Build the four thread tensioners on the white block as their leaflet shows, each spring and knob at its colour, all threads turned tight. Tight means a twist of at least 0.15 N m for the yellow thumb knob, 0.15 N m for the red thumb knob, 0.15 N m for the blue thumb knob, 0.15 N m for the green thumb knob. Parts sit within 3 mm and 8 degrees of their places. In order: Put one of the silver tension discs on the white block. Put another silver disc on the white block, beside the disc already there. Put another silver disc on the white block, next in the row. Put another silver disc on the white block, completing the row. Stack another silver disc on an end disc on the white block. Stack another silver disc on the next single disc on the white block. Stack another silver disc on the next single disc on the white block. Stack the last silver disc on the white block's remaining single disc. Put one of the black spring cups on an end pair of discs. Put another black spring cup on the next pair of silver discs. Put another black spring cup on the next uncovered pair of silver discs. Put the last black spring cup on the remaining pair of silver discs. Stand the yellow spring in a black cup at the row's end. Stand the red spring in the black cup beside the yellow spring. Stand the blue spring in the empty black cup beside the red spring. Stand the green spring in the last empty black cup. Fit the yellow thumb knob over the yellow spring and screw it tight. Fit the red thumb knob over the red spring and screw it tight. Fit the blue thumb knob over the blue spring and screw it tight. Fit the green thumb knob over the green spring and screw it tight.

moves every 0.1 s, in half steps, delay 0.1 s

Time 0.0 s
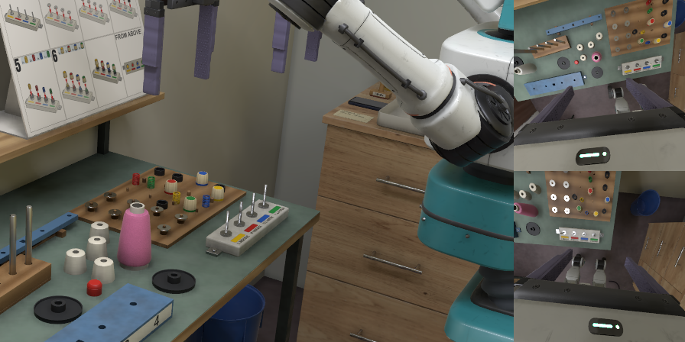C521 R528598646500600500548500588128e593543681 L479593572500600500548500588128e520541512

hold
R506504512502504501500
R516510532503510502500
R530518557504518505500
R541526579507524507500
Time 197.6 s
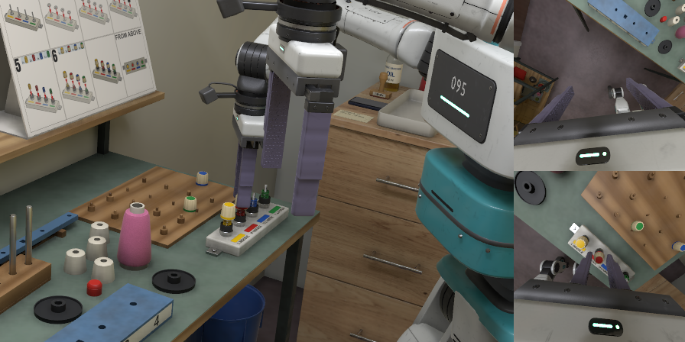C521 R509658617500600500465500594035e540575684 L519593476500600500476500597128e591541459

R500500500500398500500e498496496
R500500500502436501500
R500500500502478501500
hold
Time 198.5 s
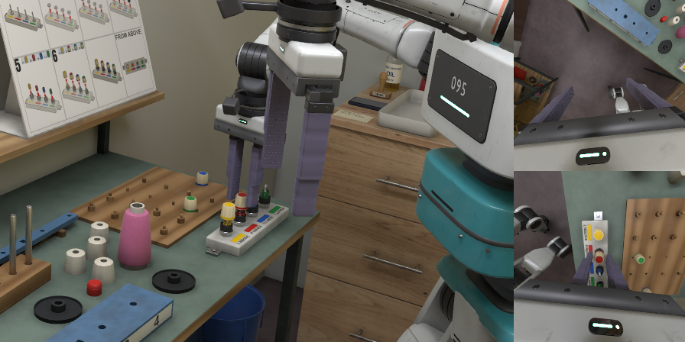C521 R509658617500600500418500558025e539574684 L519593476500600500476500597128e591541459

hold
R499500502500508500500
R499500502500546500500
R499500502500586500500
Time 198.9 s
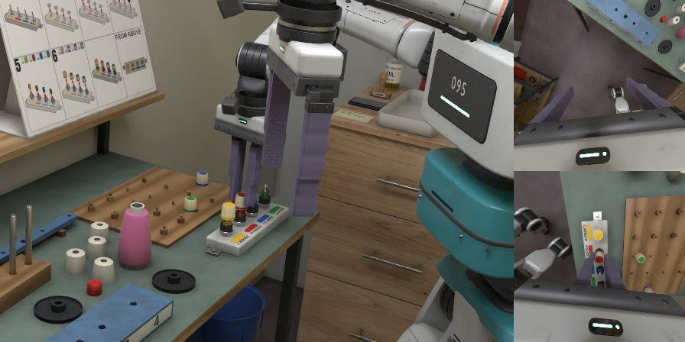C521 R509658617500600500428500569024e539575684 L519593476500600500476500597128e591541459

R499500502500606500500
R499500502500610500500e498496496
R499500502500610500500
R499500502500610500500
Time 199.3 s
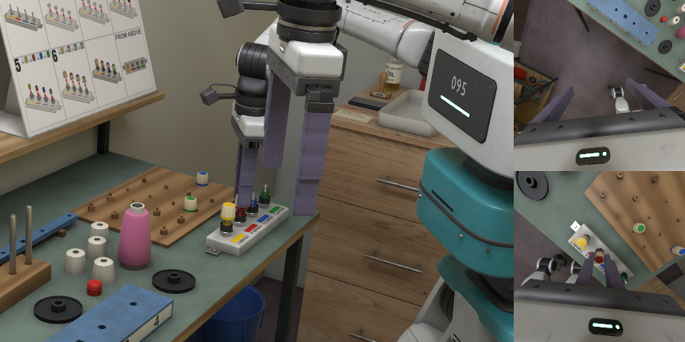C521 R510658617500600500499500600024e539574684 L519593476500600500476500597128e591541459

R499500502500610500500e502496501
R499500502500610500500
R499500502500610500500
R499500502500610500500
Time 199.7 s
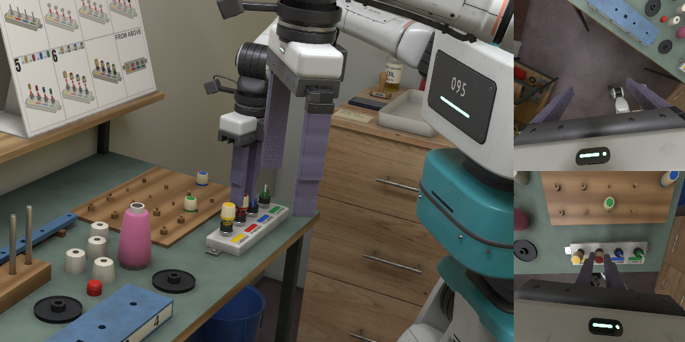C521 R509658617500600500573500568024e539574684 L519593476500600500476500597128e591541459

R499500502500610500500e502494501
R499502502500610500500
R499502502500608500500
R499502502500608500500
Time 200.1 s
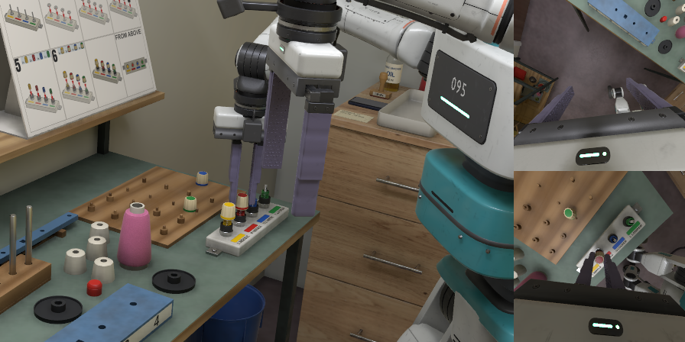C521 R509658617500600500600500503024e539574684 L519593476500600500476500597128e591541459

R499502502500610500500e500498500
R499502502500610500500
R499502502500608500500
R499502502500608500500e500496497
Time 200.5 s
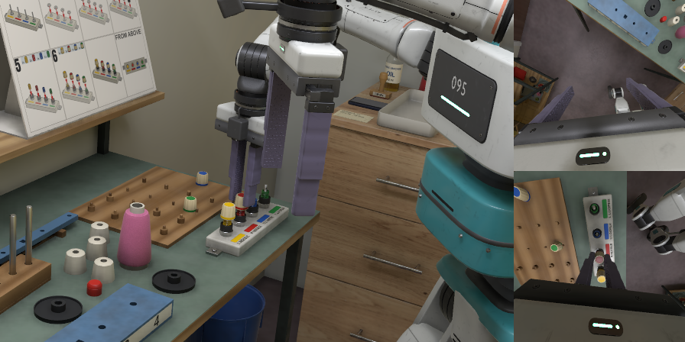C521 R509658617500600500563500422024e539574684 L519593476500600500476500597128e591541459

R499502502500610500500
R499502502500610500500
R499502502500610500500
R500502500500608500500e498492496
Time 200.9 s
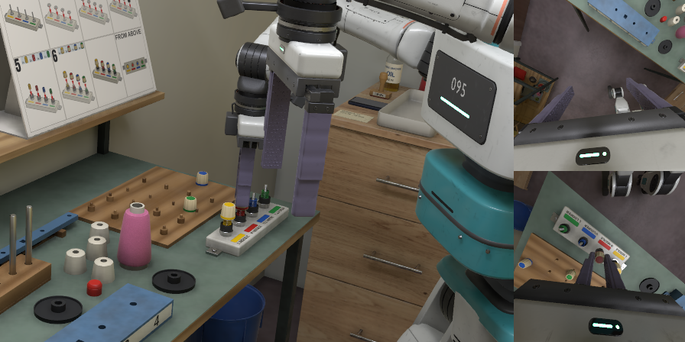C521 R509658617500600500495500400024e540574684 L519593476500600500476500597128e591541460

R500502500500608500500
R500502500500610500500
R500502500500610500500
R500502500500608500500e500498500
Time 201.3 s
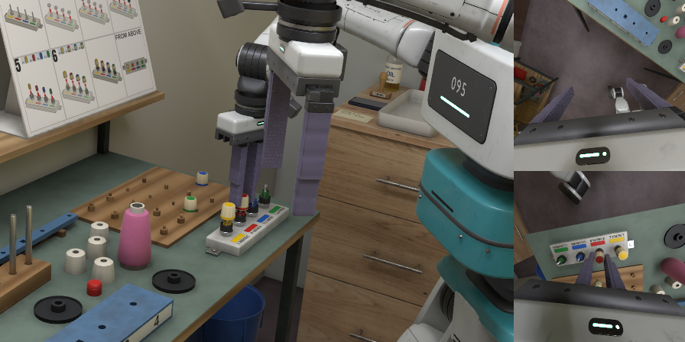C521 R509658617500600500417500444024e539573684 L519593476500600500476500597128e591541459

R500502500500608500500
R500502500500602500500
R500502500500564500500
hold
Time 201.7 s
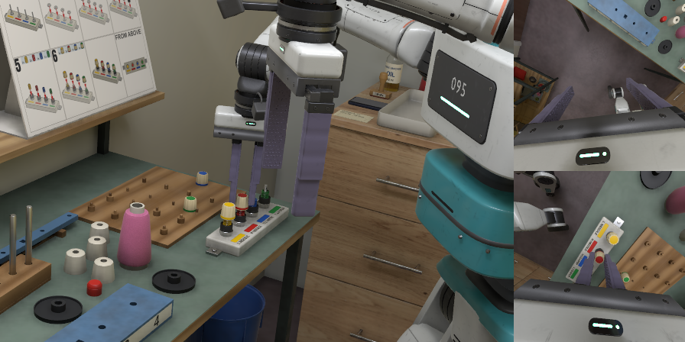C521 R509658617500600500400500508024e539573684 L519593476500600500476500597128e591541459

R500502500500504500500
hold
hold
R500502500500498500511
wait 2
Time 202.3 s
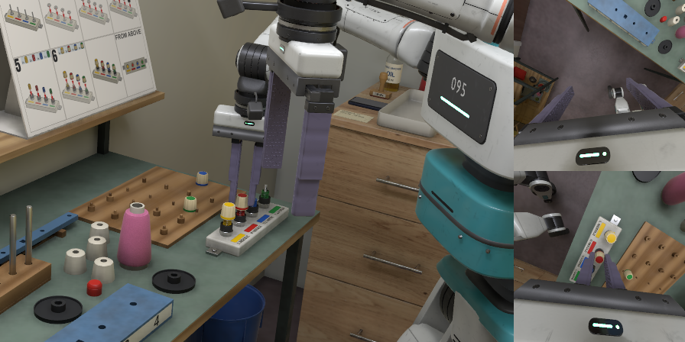C521 R509658617500600500401500510024e539573684 L519593476500600500476500597128e591541459

hold
hold
hold
R500498500500492500500
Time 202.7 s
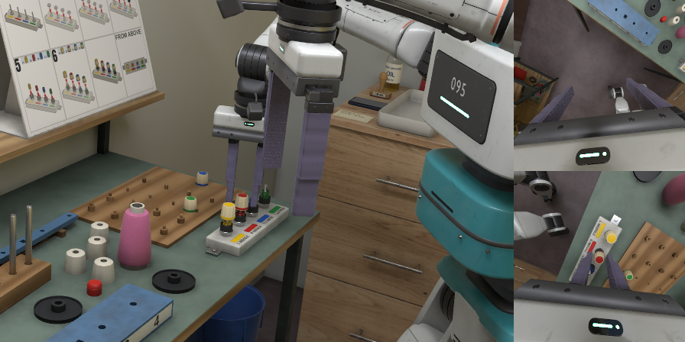C521 R509659617500600500400500510035e539573684 L519593476500600500476500597128e591541459

R500500500500454500500e500496500
R500500500500414500500
R498500499500396500500
R500500500500392500500e502498501
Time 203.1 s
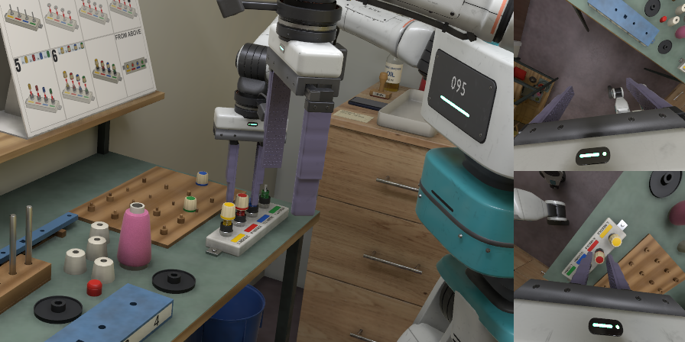C521 R509659617500600500403500476035e539573684 L519593476500600500476500597128e591541459

R500500500500392500500
R500500500500392500500
R500500500500392500500
R500500500500392500500e500500500
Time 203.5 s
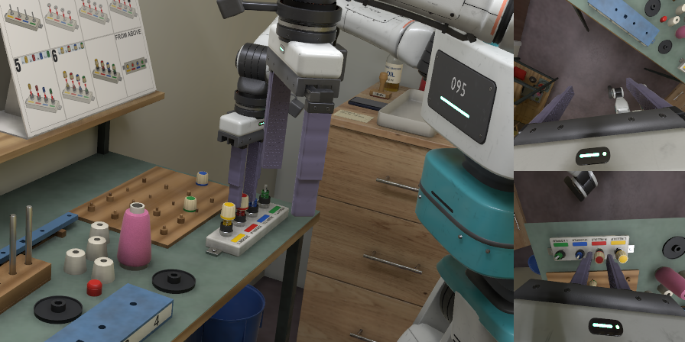C521 R509659617500600500450500413035e539573684 L519593476500600500476500597128e591541459

R500500500500392500500
R500500500500392500500
R500500500500392500500e500500500
R500500500500392500500
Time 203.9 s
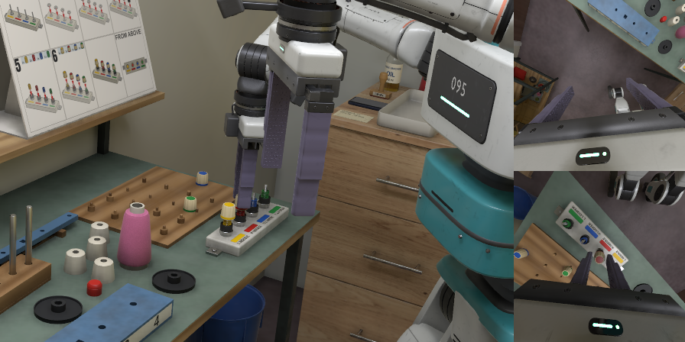C521 R509659617500600500529500404035e539574684 L519593476500600500476500597128e591541459

R500500500500394500500
R502500501500394500500e502500501
R500500500500392500500
R500500500500392500500
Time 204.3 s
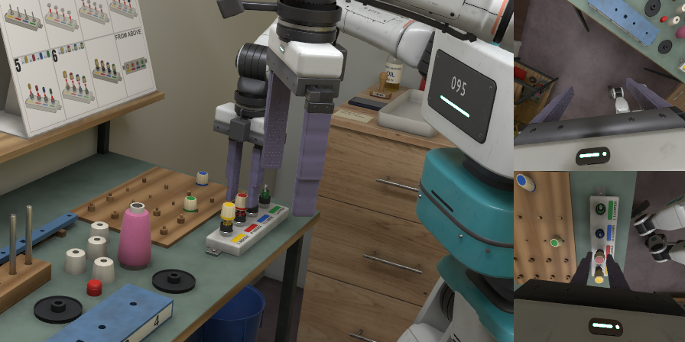C521 R509659617500600500589500455035e539574684 L519593476500600500476500597128e591541459

R500500500501392498500e498498499
R500500500500400500500
R498500499500438500500
R500500500500478500500
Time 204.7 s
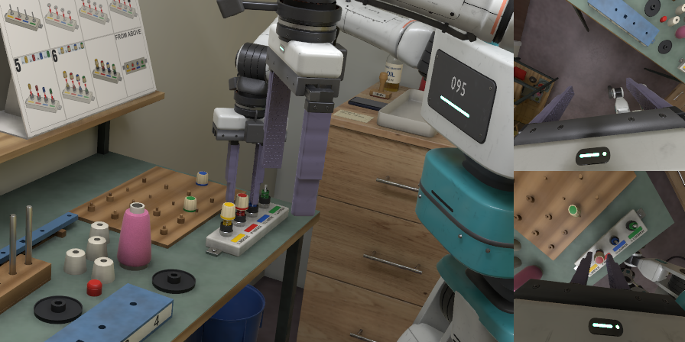C521 R509659617500600500595500532035e539574684 L519593476500600500476500597128e591541459

R500500500500496500500
R500500500500500500465
hold
hold
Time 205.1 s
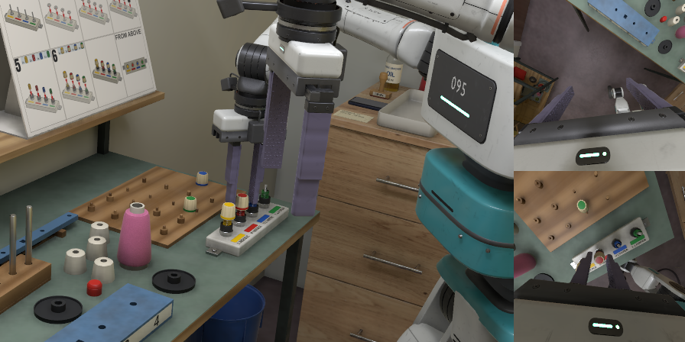C521 R509659617500600500591500542035e539574684 L519593476500600500476500597128e591541459

hold
hold
hold
R500500500500508500500
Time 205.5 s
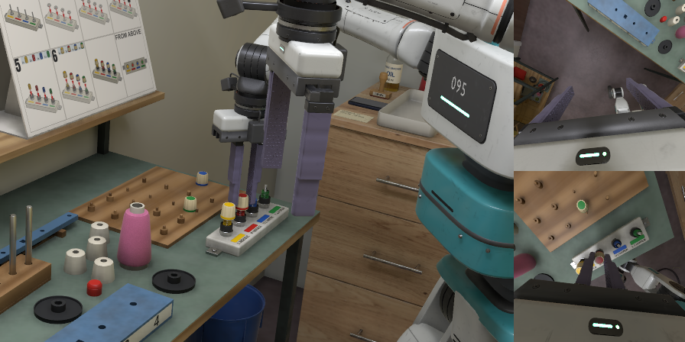C521 R509659617500600500591500541024e539574684 L519593476500600500476500597128e591541459

R500500500500546500500
R500500500500586500500
R500500500500604500500e498496496
R500500500500608500500
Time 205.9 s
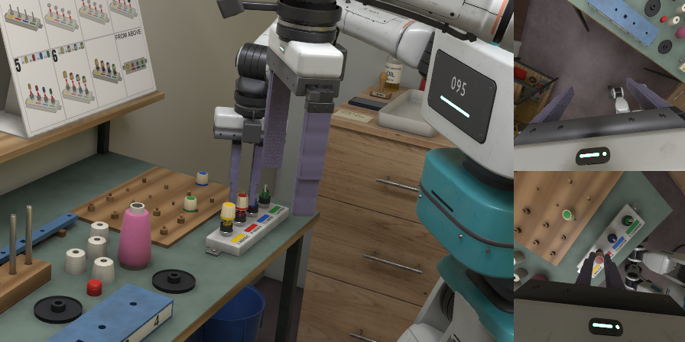C521 R509659617500600500599500489024e539574684 L519593476500600500476500597128e591541459

R500500500500608500500
R500500500500608500500e502494501
R500500500500608500500
R500500500500608500500
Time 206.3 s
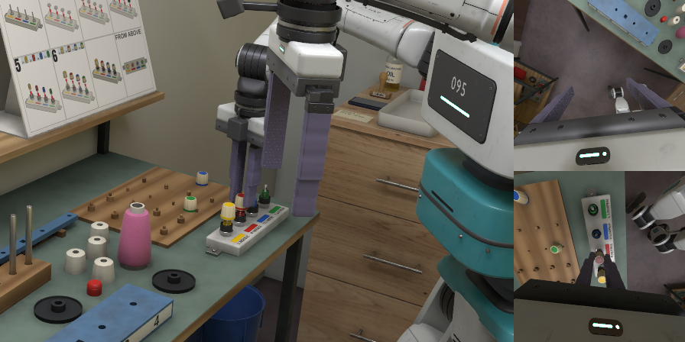C521 R510659617500600500568500427024e539574684 L519593476500600500476500597128e591541459

R499500502500608500500
R499500502500608500500e500498500
R499500502500610500500
R499500502500610500500
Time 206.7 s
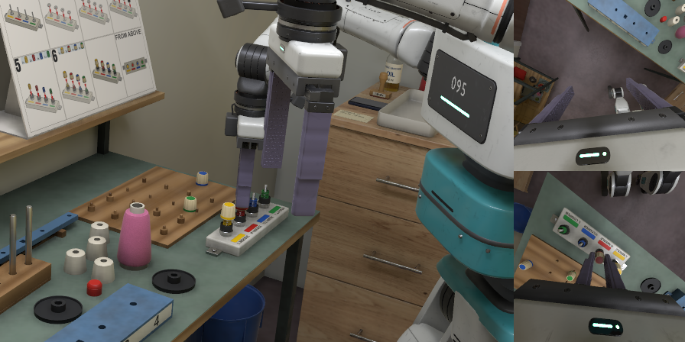C521 R510659617500600500483500401024e539574684 L519593476500600500476500597128e591541459

R499500502500608500500e500496497
R499500502500610500500
R499500502500610500500
R500500500500610500500
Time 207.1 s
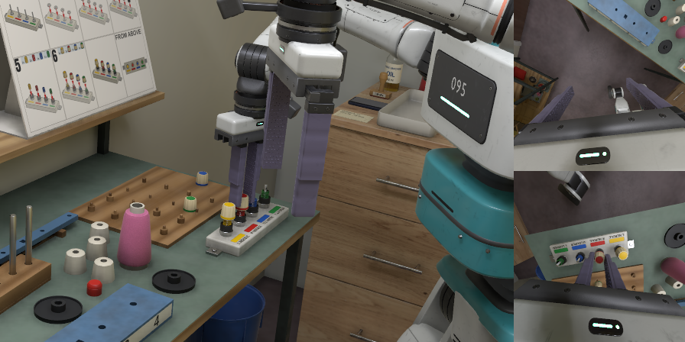C521 R509659617500600499417500445024e540573684 L519593476500600500476500597128e591541459

R500502500500610500500e498494496
R500502500500604500500
R500502500500566500500
R500502500501524498500
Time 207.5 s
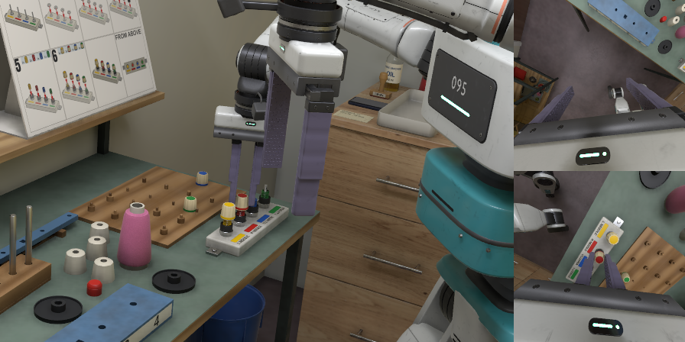C521 R509659617500600500400500509024e539573684 L519593476500600500476500597128e591541459

hold
hold
R500502500500500500511
hold
hold
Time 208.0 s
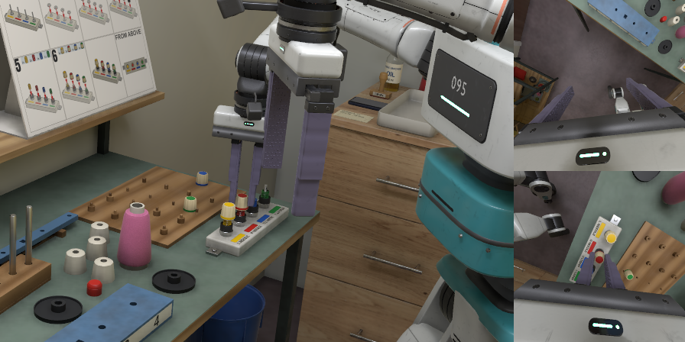C521 R509659617500600500401500511023e539573684 L519593476500600500476500597128e591541459

hold
hold
hold
R498478503500490500500
R495460511500476500500
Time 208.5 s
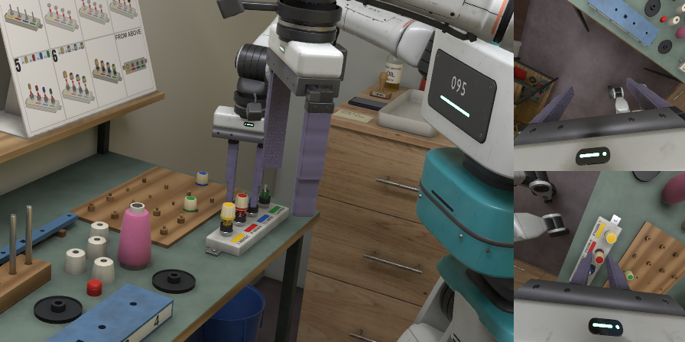C521 R510659617500600500401500510035e539573684 L519593476500600500476500597128e591541459

R491468523500448500500
R487488535500420500500
R485498541500406500500e522504521
R482500541500404500500
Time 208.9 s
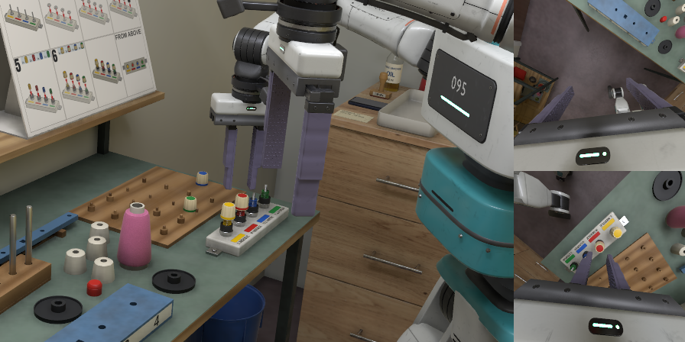C521 R507653624500600500410500457035e544572688 L519593476500600500476500597128e591541459

R483498540500404500500
R485500541500404500500
R484502543500404500500
R485500541502402501503e518506516
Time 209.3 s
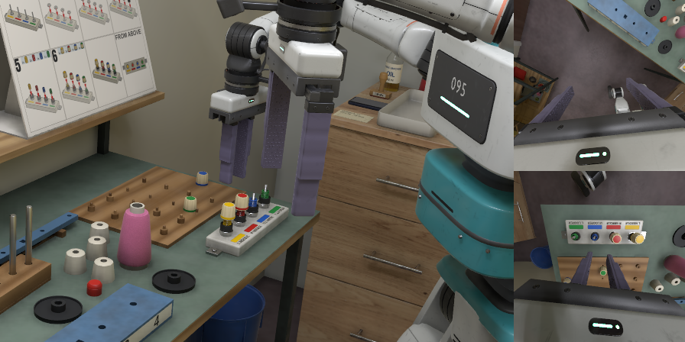C521 R504653632500600500453500412035e547574692 L519593476500600500476500597128e591541459

R483500540502402501500e518502516
R482500541500404500500e515502511
R482500541500404500500
R483500540500404500500
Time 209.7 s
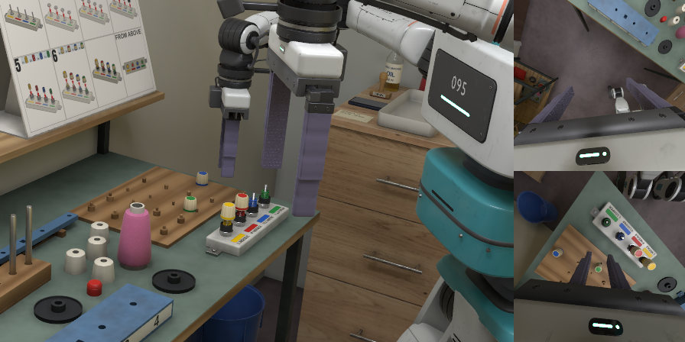C521 R499653642500600500533500405038e552576695 L519593476500600500476500597128e591541459

R485500541500404500500
R485500541500404500500
R485500541500404500500
R482500541502402501500
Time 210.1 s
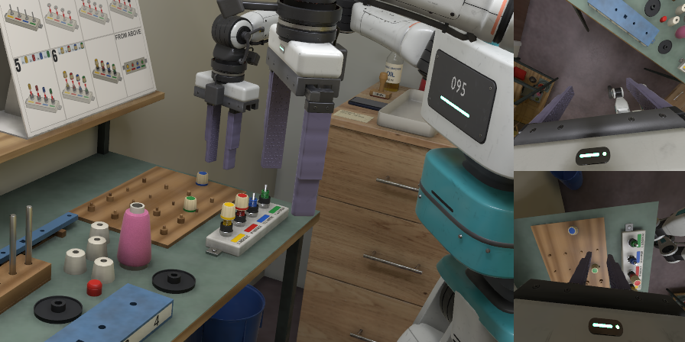C521 R497653650500600500582500443038e554577697 L519593476500600500476500597128e591541459

R482500541502402501500e513496507
R485500541500404500500
R483498540500404500500
R485502541500404500500
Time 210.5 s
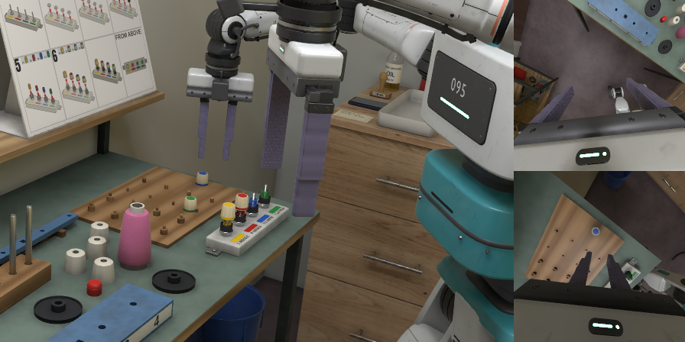C521 R493653659500600500599500512038e556578698 L519593476500600500476500597128e591541460

R485506541500404500500
R485514541502406501500
R485532538502410501500
R486550532500422500500
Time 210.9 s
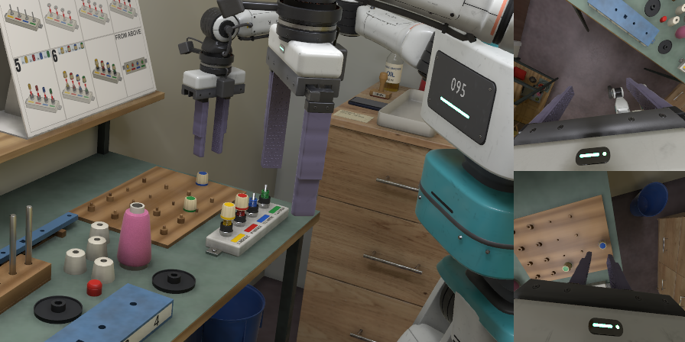C521 R490655668500600500567500574038e558579699 L519593476500600500476500597128e591541460

R491554519500452500500e489504495
R497546508502482501500e489502495
R499526502e497500498
hold
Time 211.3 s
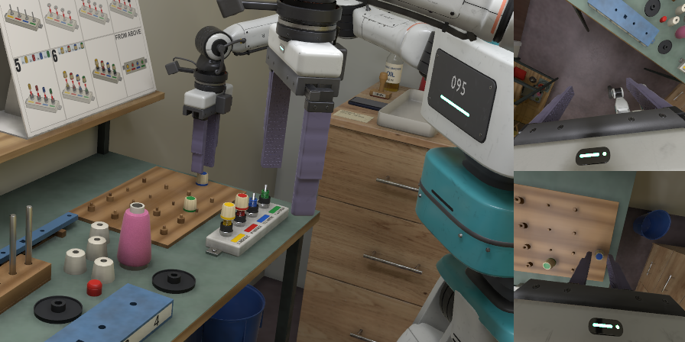C521 R488666672500600500542500591038e556581698 L519593476500600500476500597128e591541459

hold
hold
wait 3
R500510500
R501520498
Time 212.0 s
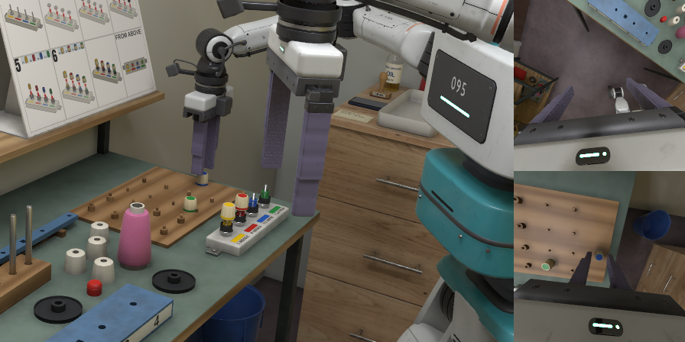C521 R488666672500600500542500591038e556581698 L519593476500600500476500597128e591541459

R501522498
R501518498
R500510500
hold
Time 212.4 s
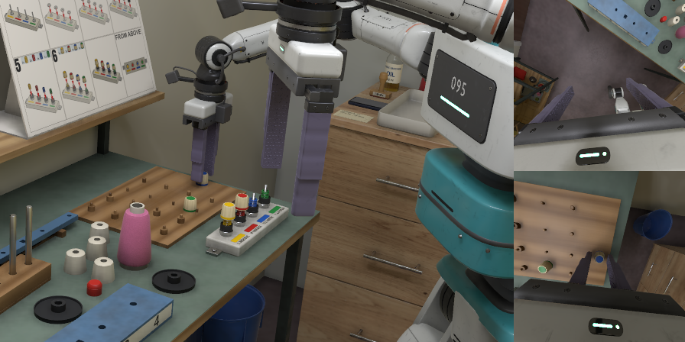C521 R488670671500600500543500590038e555581698 L519593476500600500476500597128e591541459

hold
R500500500500500500462
hold
hold
hold
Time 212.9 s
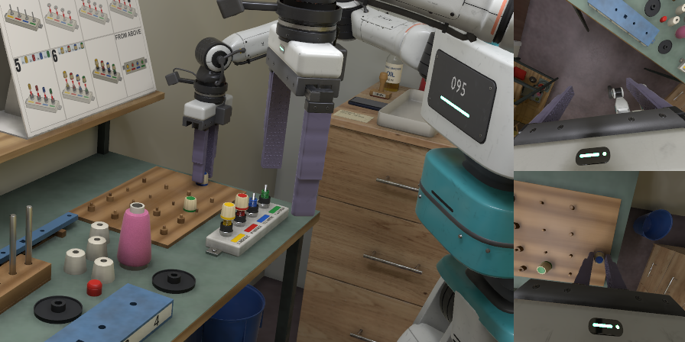C521 R488670671500600500543500590024e555581698 L519593476500600500476500597128e591541459

hold
hold
R500474500
R501444498
R502420497500498500500
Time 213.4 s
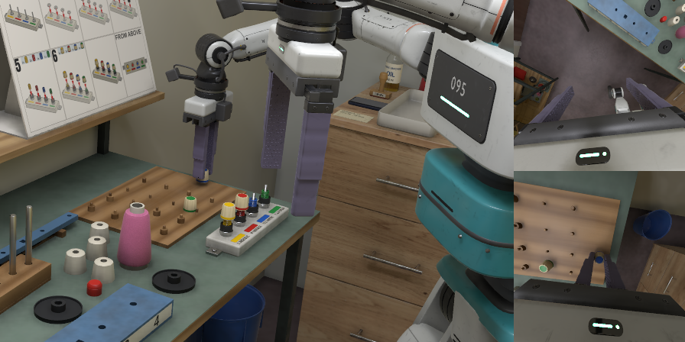C521 R488667671500600500543500591024e556581698 L519593476500600500476500597128e591541459

R506414492500492500500
R523432465500470497500
R543458435500448497500
R554482416501434498500
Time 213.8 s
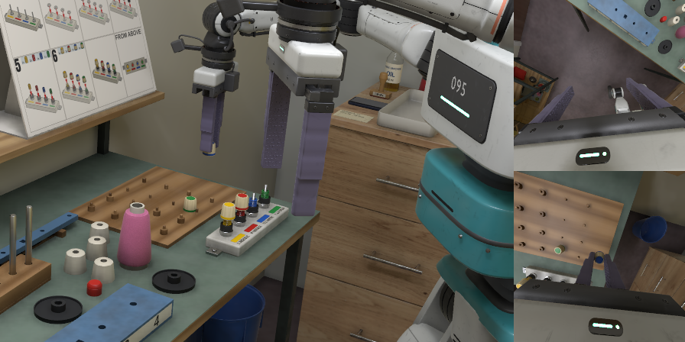C521 R492651666500600500528500596024e559579700 L519593476500600500476500597128e591541459

R559494409500428500500
R560500407498426499500e490490493
R560502407498426499500e481486486
R558502406498426499500
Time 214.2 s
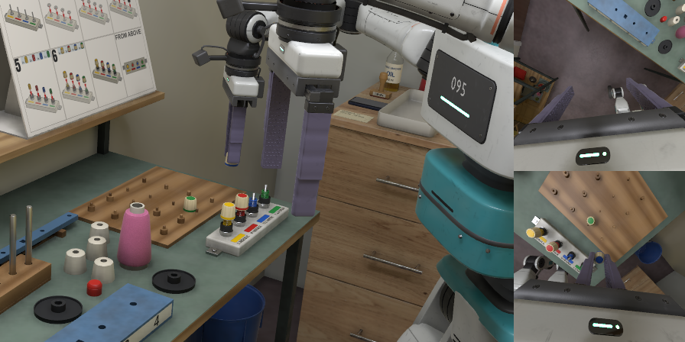C521 R504649646499600501474499597024e558578699 L519593476500600500476500597128e591541459

R556502412500430497500
R541512436500450497500
R523522465498472499500
R511518485498488499500
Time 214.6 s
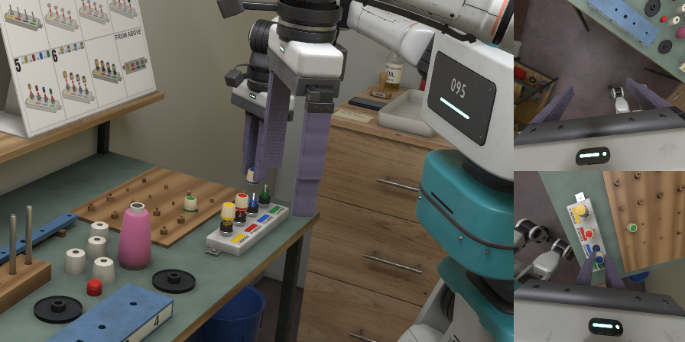C521 R515651630500600501435499576024e552576695 L519593476500600500476500597128e591541460

hold
hold
hold
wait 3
R498506499
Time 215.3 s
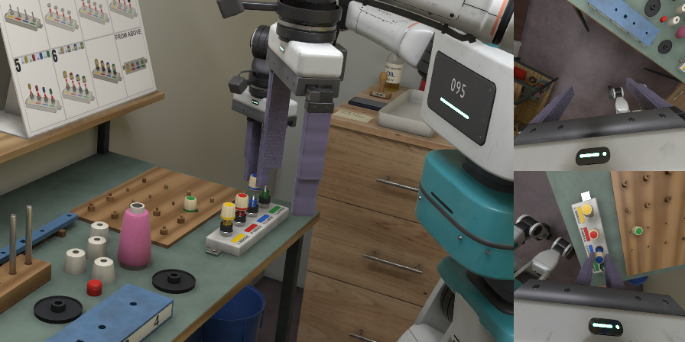C521 R515653629500600500433500574024e551576695 L519593476500600500476500597128e591541460

R498512499
R498516499
R499516502
R500516500
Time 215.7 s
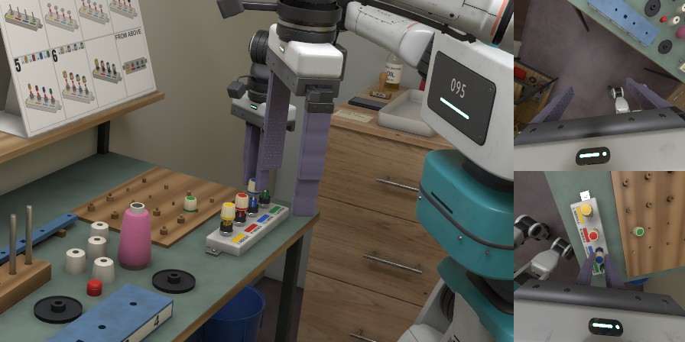C521 R515656629500600501433500574024e550577694 L519593476500600500476500597128e591541460

R500514500
R500508500
R500502500499500502500
hold
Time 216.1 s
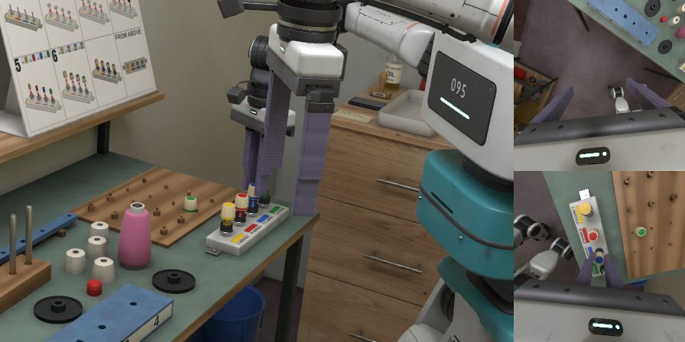C521 R515657629500600500433500574024e550577694 L519593476500600500476500597128e591541460

hold
R500502500500544500500
R499502502500588500500e500494500
R499502502500606500500
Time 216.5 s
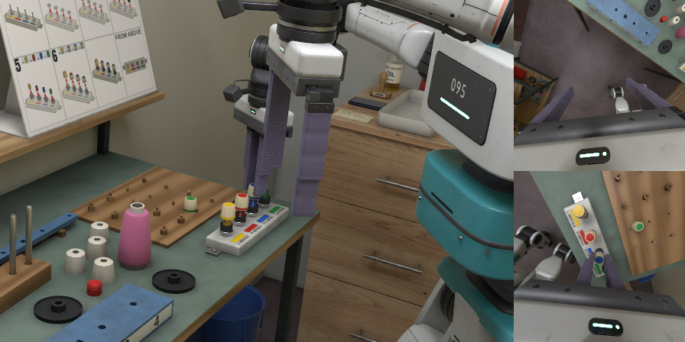C521 R515657629500600500451500587024e551578694 L519593476500600500476500597128e591541460

R500502500500608500500
R500502500500606500500
R500502500500606500500
R500502500500608500500e500496500
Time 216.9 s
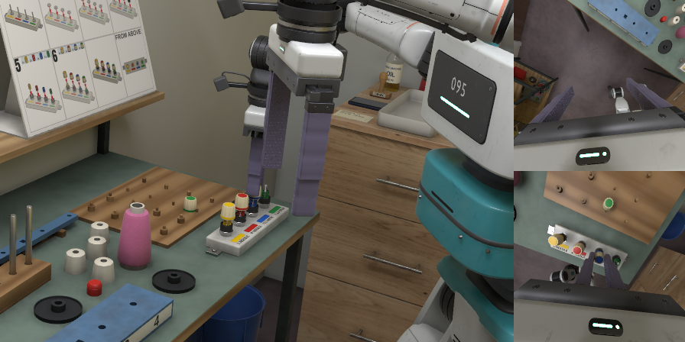C521 R515657629500600500538500593024e550578694 L519593476500600500476500597128e591541460

R500502500500608500500
R500502500500606500500
R500502500500606500500
R498502499500606500500
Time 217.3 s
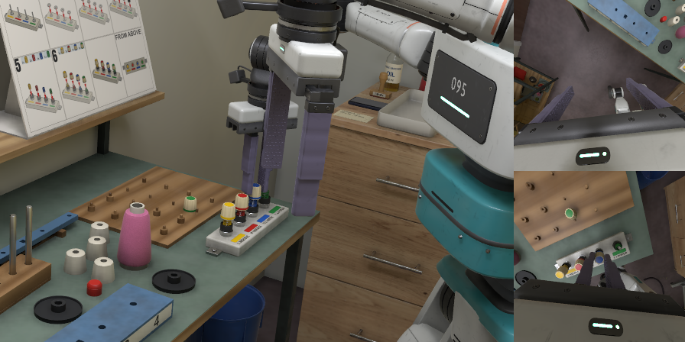C521 R515657629500600500589500546024e550577694 L519593476500600500476500597128e591541459

R498502499500606500500e498496499
R498502499499606502500
R498502499499606502500
R498502499500606500500
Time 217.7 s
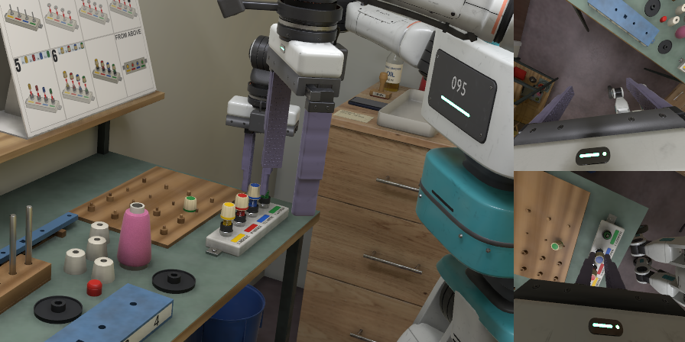C521 R515657629500600500591500459024e550577694 L519593476500600500476500597128e591541459

R498502499500608500500e500496500
R498502499499608502500
R498502499499606502500
R498502499500606500500
